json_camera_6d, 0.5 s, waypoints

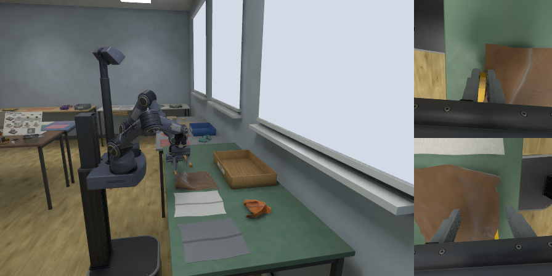R -157 169 1537, 0 97 26, -98 5 -19, 70. L -219 226 1718, 1 98 21, 97 -6 23, 11. Base. Camera 688, 0 -97 -25
{"right": {"position": [-0.157, 0.169, 1.537], "rotation": [0.194, 0.252, -0.948, -0.981, 0.051, -0.187], "gripper": 0.070}, "left": {"position": [-0.219, 0.226, 1.718], "rotation": [-0.240, -0.202, 0.949, 0.971, -0.063, 0.232], "gripper": 0.011}, "base": [0.000, 0.000, 0.000]}

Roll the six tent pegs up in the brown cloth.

{"right": {"position": [-0.157, 0.169, 1.537], "rotation": [0.194, 0.252, -0.948, -0.981, 0.050, -0.187], "gripper": 0.070}, "left": {"position": [-0.217, 0.225, 1.718], "rotation": [-0.195, -0.216, 0.957, 0.981, -0.050, 0.189], "gripper": 0.008}, "base": [0.000, 0.000, 0.000]}
